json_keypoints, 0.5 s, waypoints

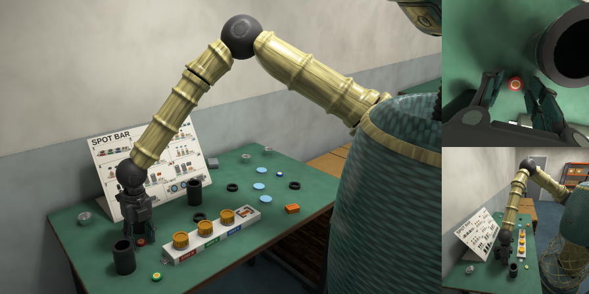R 740 67 825, 1 -1 -100, -40 -92 0, 50. Base. Camera 111 634 1496, 47 -78 -41, -86 -51 0
{"arm": {"points": [739.4, 68.1, 944.6, 754.2, 99.6, 824.5, 726.4, 35.0, 824.8]}, "base": [0.0, 0.0, 0.000]}

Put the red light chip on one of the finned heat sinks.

{"arm": {"points": [738.8, 67.2, 942.3, 748.2, 85.8, 822.3, 731.5, 47.0, 822.4]}}
